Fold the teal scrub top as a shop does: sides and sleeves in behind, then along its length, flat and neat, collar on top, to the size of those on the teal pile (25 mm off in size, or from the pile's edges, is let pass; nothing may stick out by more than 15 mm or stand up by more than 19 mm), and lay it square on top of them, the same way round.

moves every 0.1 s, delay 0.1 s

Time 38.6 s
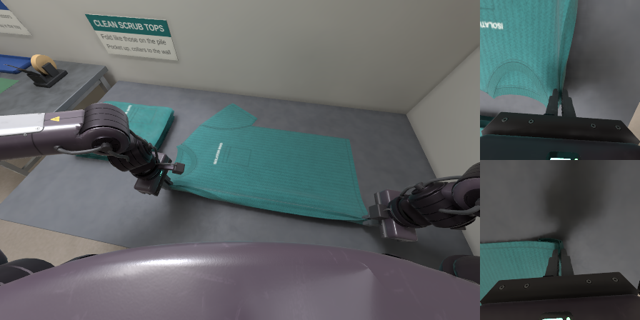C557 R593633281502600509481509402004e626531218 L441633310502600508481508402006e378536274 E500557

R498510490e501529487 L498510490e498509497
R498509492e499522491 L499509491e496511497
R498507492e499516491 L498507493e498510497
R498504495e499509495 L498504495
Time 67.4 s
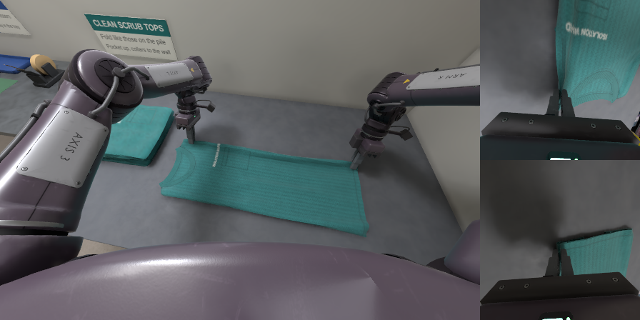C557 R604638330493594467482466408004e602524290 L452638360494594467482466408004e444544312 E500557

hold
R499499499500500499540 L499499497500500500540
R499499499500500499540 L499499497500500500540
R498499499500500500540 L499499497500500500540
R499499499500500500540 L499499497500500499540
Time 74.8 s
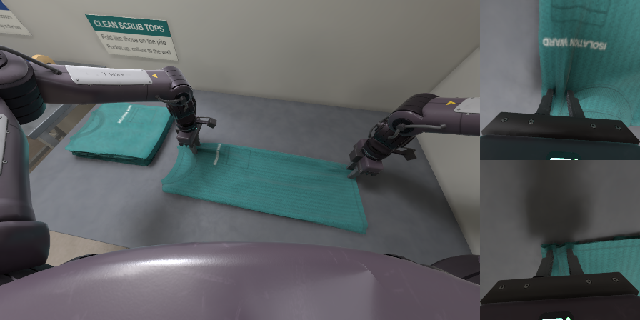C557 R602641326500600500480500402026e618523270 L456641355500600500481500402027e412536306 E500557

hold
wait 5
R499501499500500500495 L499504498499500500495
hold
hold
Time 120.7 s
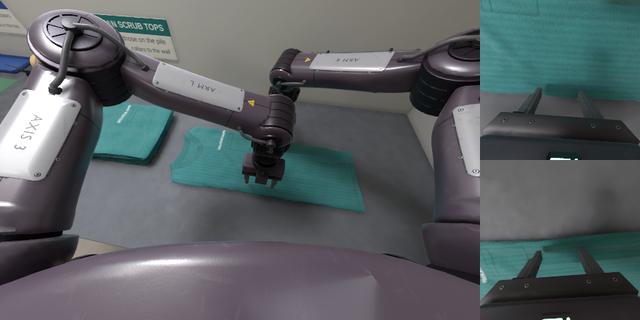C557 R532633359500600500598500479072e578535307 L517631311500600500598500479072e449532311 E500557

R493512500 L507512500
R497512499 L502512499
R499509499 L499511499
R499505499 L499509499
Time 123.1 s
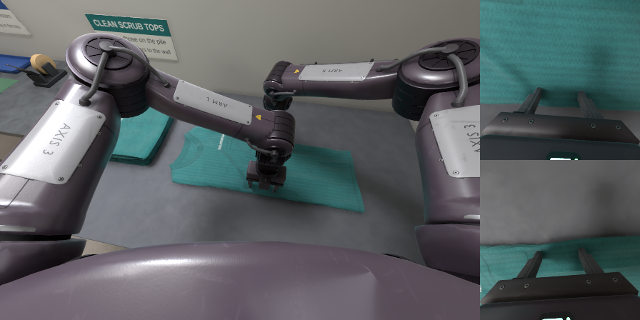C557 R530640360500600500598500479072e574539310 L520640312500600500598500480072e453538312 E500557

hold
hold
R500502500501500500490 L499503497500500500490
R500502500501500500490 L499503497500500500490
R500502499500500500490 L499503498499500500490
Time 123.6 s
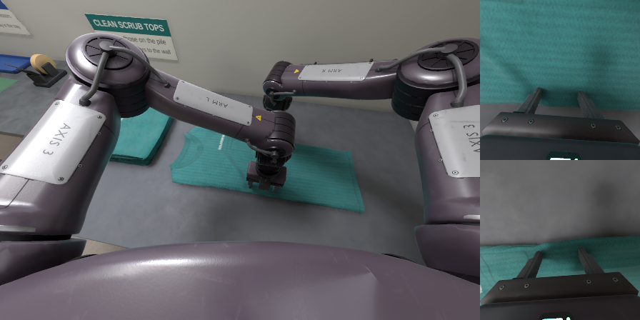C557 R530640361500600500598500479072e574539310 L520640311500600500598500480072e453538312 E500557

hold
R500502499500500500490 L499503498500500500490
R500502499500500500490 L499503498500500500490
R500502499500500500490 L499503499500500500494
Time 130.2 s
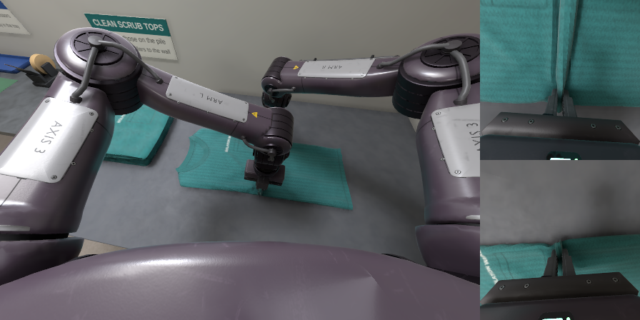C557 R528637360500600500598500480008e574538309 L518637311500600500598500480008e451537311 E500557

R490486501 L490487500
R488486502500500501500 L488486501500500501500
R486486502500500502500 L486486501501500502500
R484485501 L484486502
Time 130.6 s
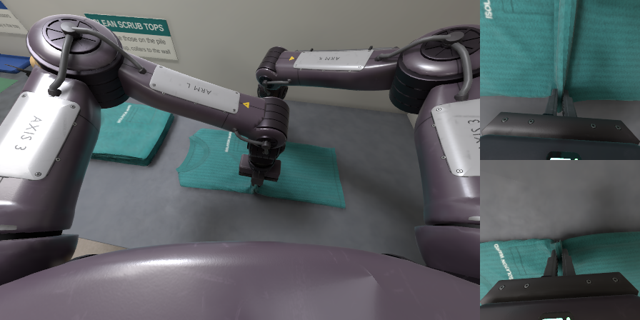C557 R524632361499600500598501480008e571535309 L514632312499600500598501480008e447533311 E500557

R483484502500500501500 L482485502500500502500
R481485503501500502500 L481485503500500502500
R479485503501500502500 L480485503500500502500e488482494
R479484503500500502500 L479485503500500502500e488477492
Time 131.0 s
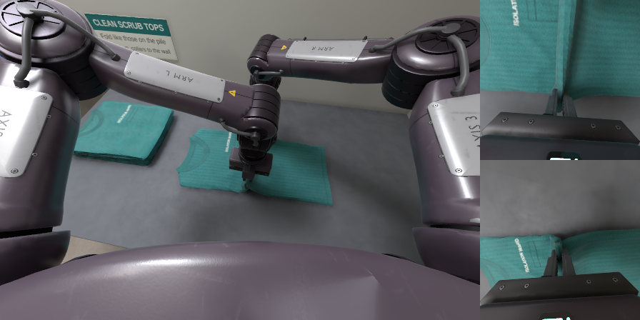C557 R516625363496600501598504480008e567533309 L505625313496600500598504480008e441528310 E500557

R479484503500500502500 L478484503500500502500e486480492
R478484503501500502500 L478484503500500502500
R478483503501500502500 L477483503501500503500
R478482503501500503500 L478483503501500503500e487484490
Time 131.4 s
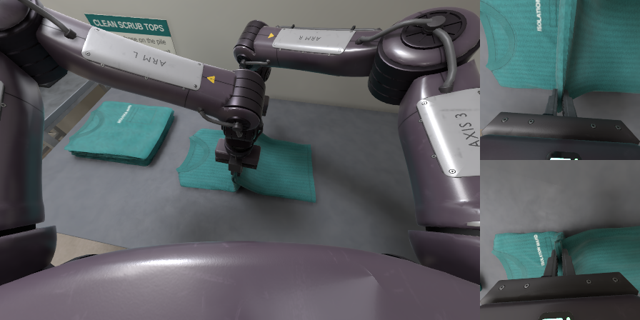C557 R508619365494600501598506480008e560531310 L497620315493600501598507480008e435520306 E500557

R479483503501500503500 L479483503500500503500e490478487
R480483503500500503500 L479483503500500503500e491482488
R480482503501500503500 L480483503501500504500e490487491
R480483503501500503500 L480483503501500504500e493485489
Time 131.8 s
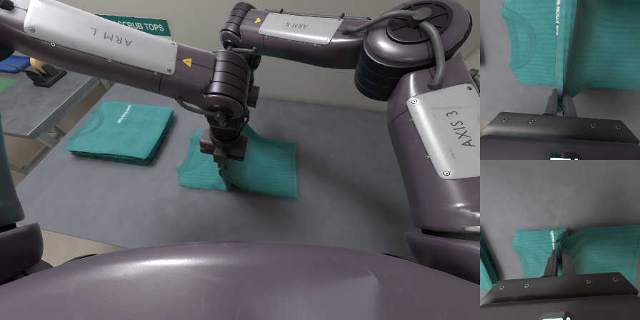C557 R497611367489599502597511480008e553529309 L486611317489599502597511480008e429512301 E500557

R481484503501500503500 L481484503500500503500e495481486
R482485502501500503500 L482484502500501503500e494484487
R483485502501500503500 L483485502501500503500e493490490
R484485502501500503500 L483486503501500503500e494492491
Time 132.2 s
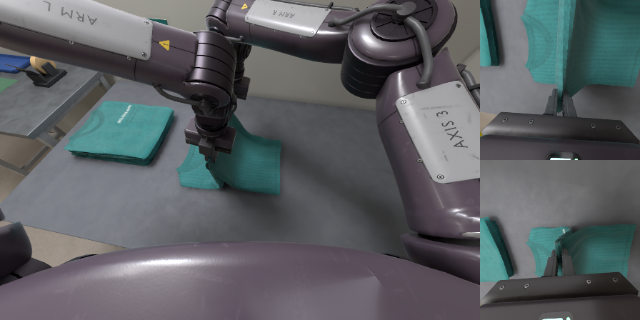C557 R488604369485599503597515480008e547527308 L478604319484599503597516480008e426505295 E500557

R485486502501500503500 L484487502500500503500e497488489
R486487502500500503500 L486487502500500503500e500485487
R488489501500500502500e482498495 L487488502501500503500e500489489
R490490501501501502500e485497495 L489490501e498494493
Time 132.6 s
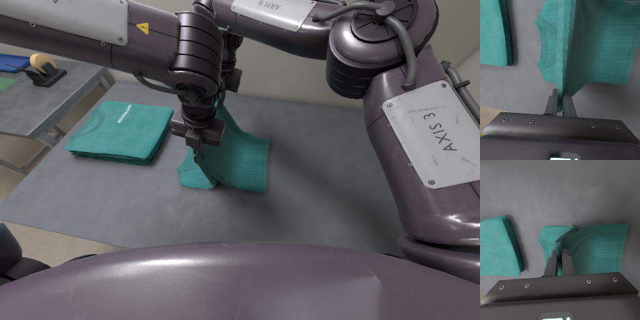C557 R482598371481598503596519481008e541526307 L471599321481598504596520480008e423499290 E500557

R491491501501500502500e488498496 L491491500500500502500
R493492500 L492492501500500502500
R495494500500500501500 L494494501500500502500
R497496500 L496496500
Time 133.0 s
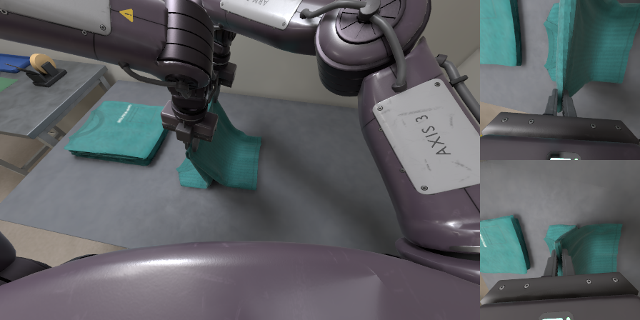C557 R477595371479598504596521481008e536524305 L467595322478598504596522480008e422497287 E500557

R499498499500500501500 L498497499
R500498498
hold
L501499499
hold
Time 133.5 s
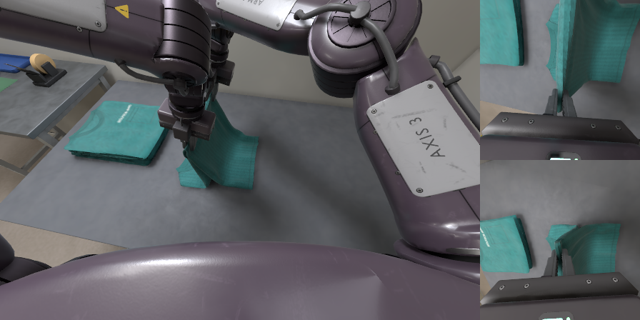C557 R476594372478598504596522481008e534524304 L466594322478597504595522480008e421496286 E500557

hold
hold
R503500498 L502499498
R504500497 L503499498
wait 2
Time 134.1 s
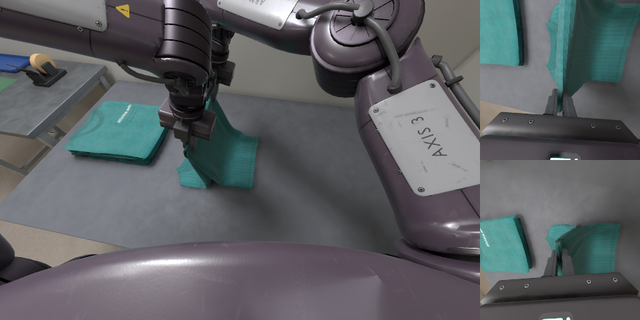C557 R477594372478598504596522481008e535524305 L466594322478597504595522480008e421496286 E500557

hold
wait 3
R502498498 L501498499
R501495498e497498500 L501495499e502496502
R501490498e497492500 L501490499e502490502
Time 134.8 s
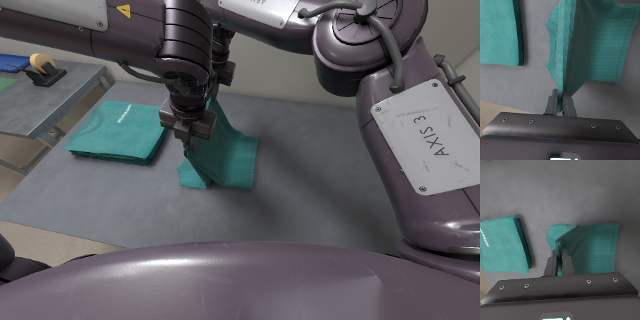C557 R477594371478598504596522481008e535524305 L466594322478597504595522480008e421496286 E500557

R502485498e497488501 L501485498e502485502
R502480498e497484500 L501480498e501482502
R502476498e496481499 L501476499e501480500
R501475498e496481499 L501475499e501480499
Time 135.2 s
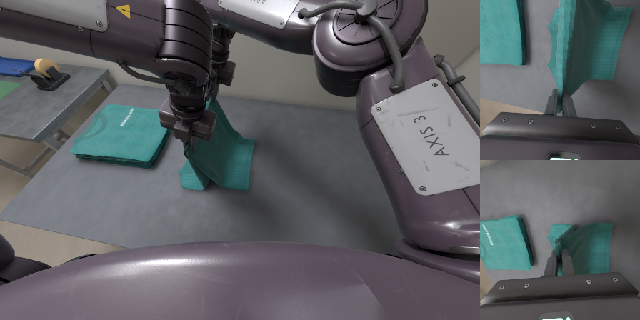C557 R477594371478598504596522481008e535523304 L466594322478597504595522480008e421495286 E500557

R501478498e496483500 L500478498e501481501
R501478498e496483500 L500478498e502480502
R502479498e497482500 L501479499e502480502
R502480498e498483500 L501480499e502481502
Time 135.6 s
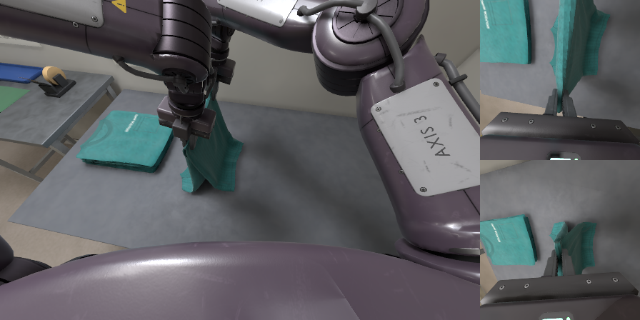C557 R477592371478598504596522481008e535524304 L466593322478597504595522480008e421496285 E500557

R502480498e497483500 L501480499e502481502
R502478498e497482500 L501478499e502480501
R502479498e497483500 L501479498e502481502
R502481498e497484501 L501481498e502482503
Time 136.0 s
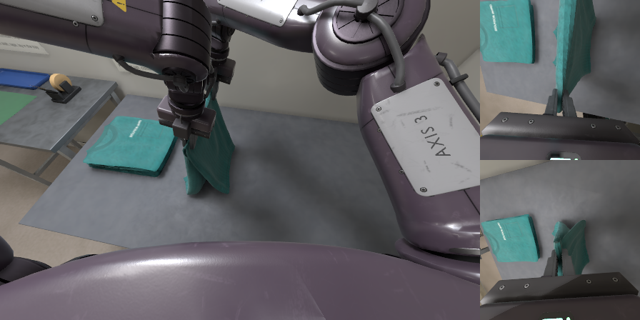C557 R477592371478598504596522481008e535523304 L466592322478597504595522480008e421495285 E500557

R502480498e497483500 L501481499e502481502
R501479498e497483500 L501479499e502480501
R502479498e497483500 L501478498e502480501
R502479497e497483500 L501479498e502481502
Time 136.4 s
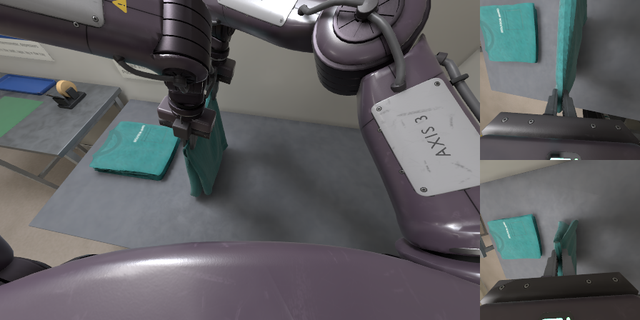C557 R477592372478598504596522481008e535523304 L466593322478597504595522480008e421496285 E500557

R502480498e497483500 L501480498e502481502
R502480498e497483500 L501480499e502481502
R502480498e497483500 L501480499e502481502
R501480498e497484500 L501480498e502481502
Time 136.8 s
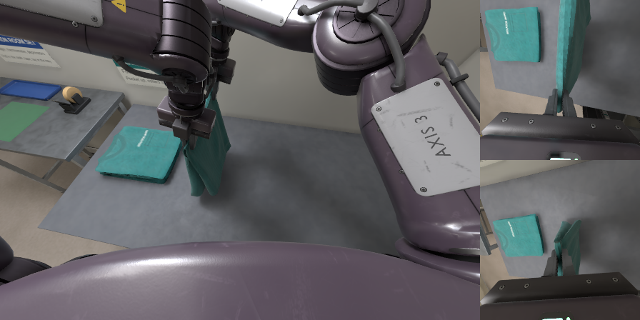C557 R477592372478598504596522481008e535523304 L466593322478597504595522480008e421495285 E500557

R501480497e497484500 L501480498e502481502
R502482497e497484501 L501481499e502482503
R502486498e499486502 L501485499e502483505
R502491498e498492501 L502491498e502489504
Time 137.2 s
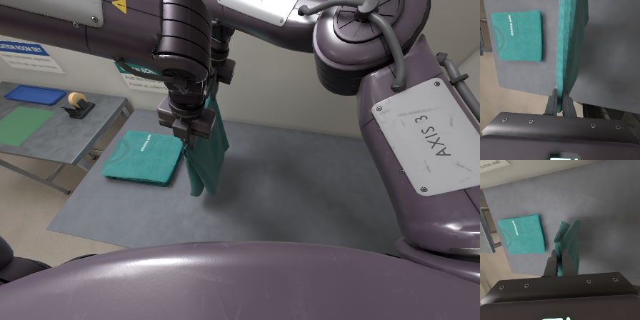C557 R477593371478598504596522481008e535523304 L466593322478597504595522480008e421496285 E500557

hold
hold
L501498499
hold
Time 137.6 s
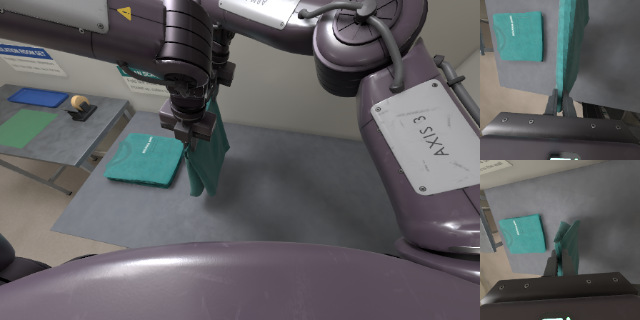C557 R477594372478598504596522481008e535524304 L466595322478597504595522480008e421496286 E500557

hold
hold
hold
hold
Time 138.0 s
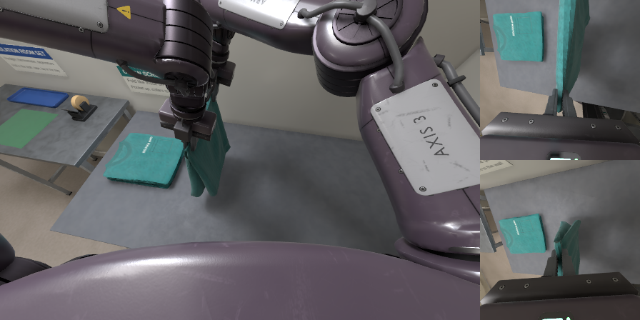C557 R477594371478598504596522481008e535524304 L466594322478597504595522480008e422496286 E500557

hold
hold
hold
B500501500
B503505501
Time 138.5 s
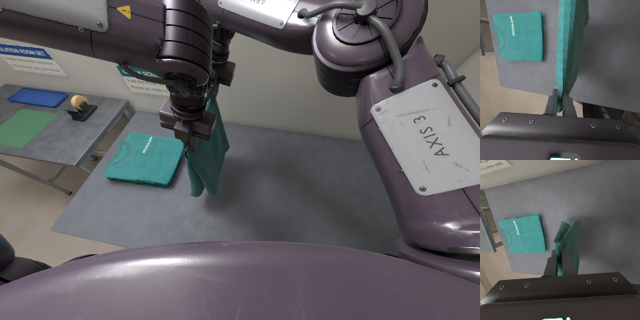C557 R477594371478598504596522481008e535524304 L466594322478597504595522480008e422496286 E500557

B507513504
B512522506
B516530508
B520537510
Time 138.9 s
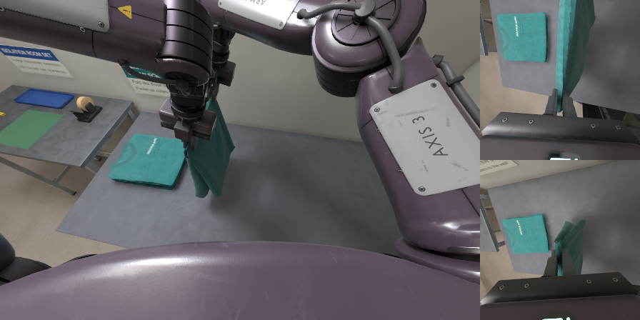C557 R476594372478597504595523481008e533524305 L466594322477597504595523480008e419496287 E500557

B523543512
B526549513
B528552514
B529555515
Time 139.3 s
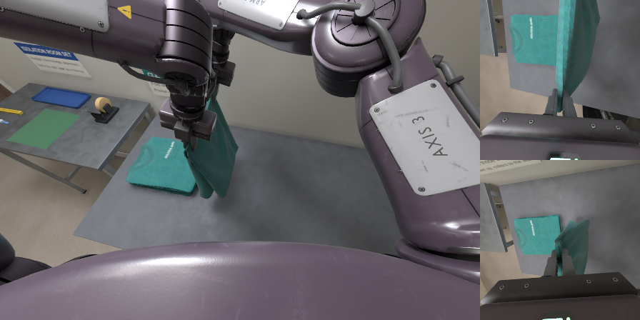C557 R477594372478598504596522481008e538524303 L466594322478597504595522480008e424496285 E500557

B530557516
B530558516
B530557516
B529556515
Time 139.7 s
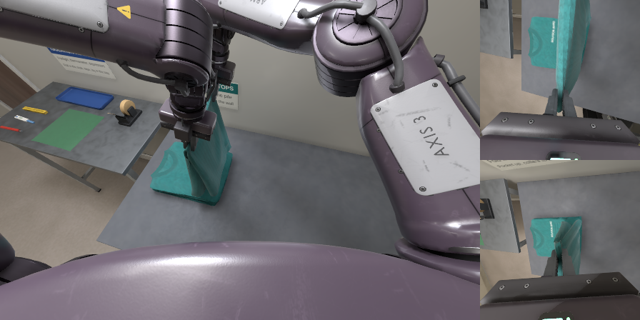C557 R477594371478598504596522481008e539524302 L466594322478597504595522480008e425496284 E500557

B528553514
B526549513
B523543512
B519537510
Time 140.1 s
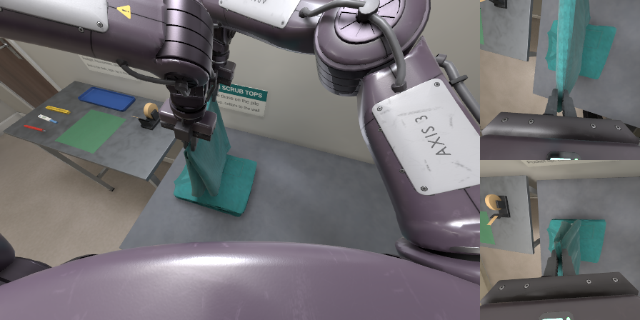C557 R477594371479598504596522481008e539524302 L467594321478598504595522480008e425496284 E500557

B516530508
B512523506
B508514504
B504506502
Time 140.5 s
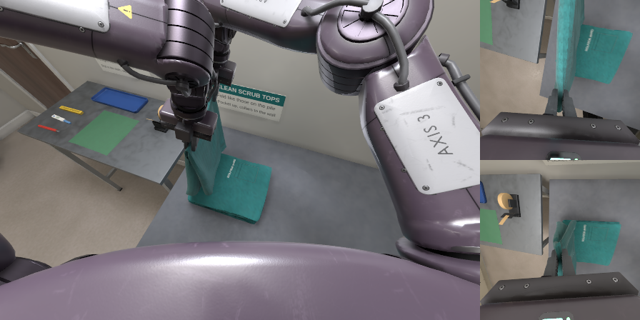C557 R478594371479598504596522481008e538524303 L467594321478597504595522480008e424496285 E500557

hold
hold
hold
hold
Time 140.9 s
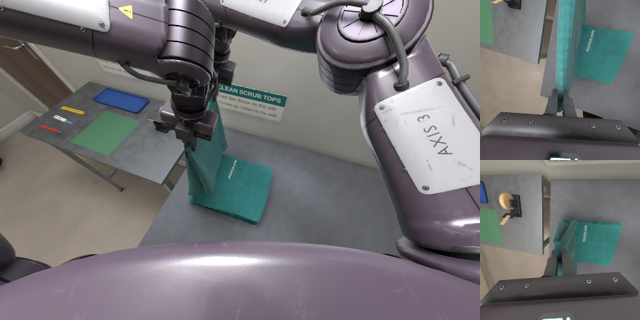C557 R477594371478597504596522480008e535524305 L467594322478597504595523480008e421496286 E500557

hold
hold
hold
hold
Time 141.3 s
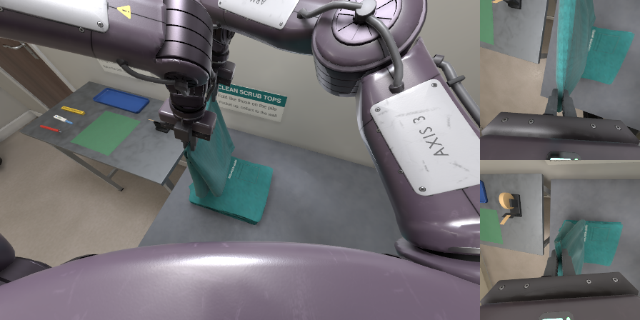C557 R477594371479598504596522481008e535524304 L466594322478597504595522480008e422496286 E500557

hold
R502499497
hold
hold
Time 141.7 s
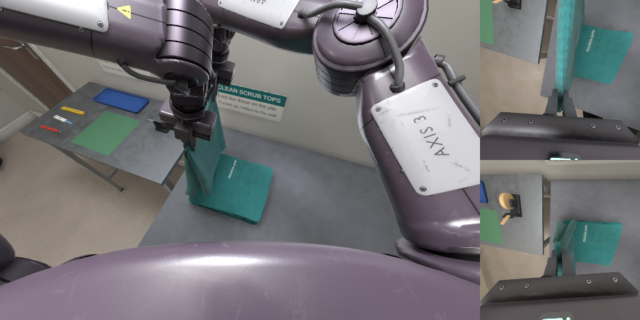C557 R476594371478598504596522481008e535524304 L466594322478597504595523480008e421496286 E500557

hold
hold
hold
hold
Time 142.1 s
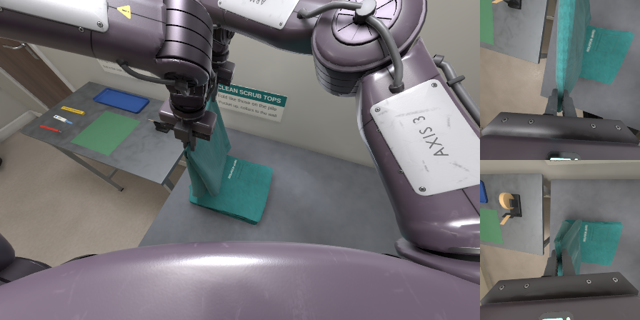C557 R477594371478598504596522481008e535524304 L466594322478597504595522480008e422496286 E500557

hold
hold
hold
hold
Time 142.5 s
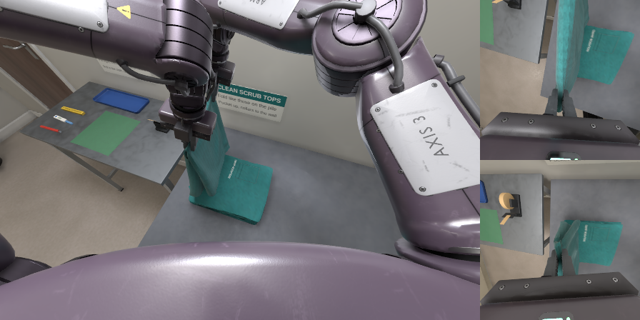C557 R477594371478598504596522481008e535524304 L466594322478597504595522480008e422496286 E500557

hold
hold
hold
hold
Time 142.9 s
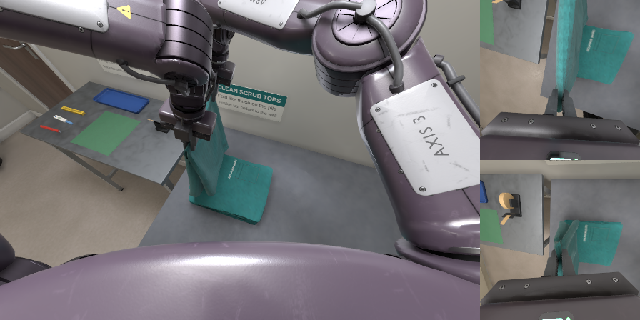C557 R477594371478598504596522481008e535524304 L466594322478597504595522480008e422496286 E500557

hold
hold
hold
hold
